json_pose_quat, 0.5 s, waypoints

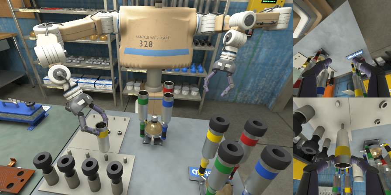R 504 -248 934, 23 52 -82, -91 41 0, 35, tips 0 -24 145, 0 27 146. L 342 249 1001, 27 -22 -94, 65 76 0, 54, tips 0 36 146, 0 -35 147. Base. Camera 950 -104 1357, -84 5 -54, 4 100 3
{"right": {"position": [0.504, -0.248, 0.934], "rotation": [0.251, -0.520, 0.800, 0.163], "gripper": 0.035, "thumb": [0.000, -0.024, 0.145], "index": [0.000, 0.027, 0.146]}, "left": {"position": [0.342, 0.249, 1.001], "rotation": [0.167, 0.339, 0.924, -0.059], "gripper": 0.054, "thumb": [0.000, 0.036, 0.146], "index": [0.000, -0.035, 0.147]}, "base": [0.000, 0.000, 0.000]}

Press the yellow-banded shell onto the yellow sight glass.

{"right": {"position": [0.445, -0.192, 1.110], "rotation": [0.233, -0.602, 0.739, 0.191], "gripper": 0.020, "thumb": [0.000, 0.015, 0.123], "index": [0.000, -0.028, 0.109]}, "left": {"position": [0.343, 0.249, 1.001], "thumb": [0.000, 0.036, 0.145], "index": [0.000, -0.036, 0.147]}}
